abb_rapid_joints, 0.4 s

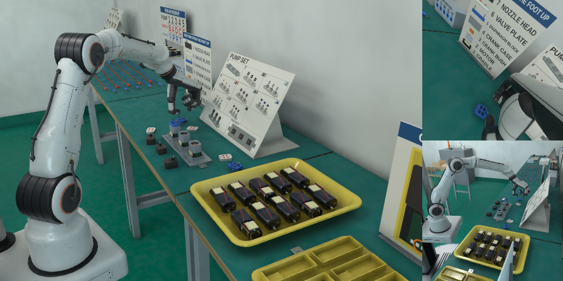R joints -31 27 80 -39 50 31, 708 329 44, -1 -1 -100, 100 2 -1, 21, tips 24 37 155, 24 97 157, 9 62 105, -14 57 93, -30 56 84. Torso joints 308. Base. Camera -145 -846 585, 59 69 -42, 76 -65 -2
MoveAbsJ [-30.6,27.4,80.2,-39.0,49.7,30.6], vmax, fine, tool0;
g_MoveTo 21.4;
Set_thumb [24.2,36.7,155.0];
Set_index [24.1,96.6,157.0];
Set_middle [9.2,62.2,105.0];
Set_ring [-14.0,57.2,93.5];
Set_little [-30.1,55.9,84.2];
Set_torso [308.3];
Set_base [0.0,0.0,0.0];

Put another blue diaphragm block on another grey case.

MoveAbsJ [-31.0,27.8,80.4,-39.5,49.1,31.9], vmax, fine, tool0;
g_MoveTo 21.0;
Set_thumb [24.3,36.6,155.0];
Set_middle [9.2,62.1,104.6];
Set_ring [-14.1,57.4,93.5];
Set_little [-29.7,55.8,84.1];
Set_base [0.0,-0.1,0.0];
